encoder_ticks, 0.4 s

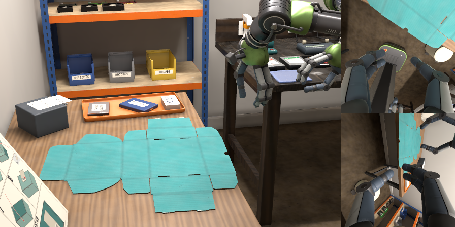R joints -73 -28 117 -15 -85 74, 276 -32 161, 82 0 -57, 57 0 82, 18, tips 0 -18 145, 12 17 147, -12 17 147. L joints -18 1 99 32 -78 123, 466 33 164, 0 2 -100, 27 -96 -2, 55, tips 0 36 146, 12 -35 147, -12 -35 147. Torso joints 816. Base. Camera 930 1111 596, -21 -90 -38, -97 23 -2
1213,1731,3379,1882,1081,2889,18,0,-18,145,12,17,147,-12,17,147,1843,2065,3171,2416,1161,3453,55,0,36,146,12,-35,147,-12,-35,147,816,0,0,2048

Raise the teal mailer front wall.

1214,1730,3379,1882,1082,2888,18,0,-18,145,12,17,146,-12,17,146,1842,2065,3170,2415,1161,3454,55,0,36,145,12,-36,147,-12,-36,147,816,93,32,2009
